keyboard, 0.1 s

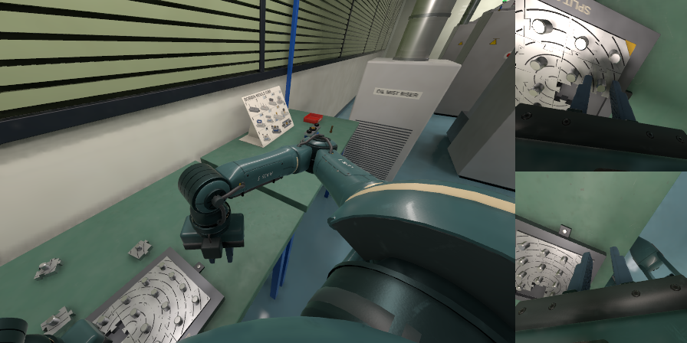R -82 385 199, 0 100 1, 100 0 6, 28. L -276 456 21, -1 100 1, -44 0 -90, 28. Base. Camera 496, 0 59 81, 100 0 0

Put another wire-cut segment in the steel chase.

L> r6 w1
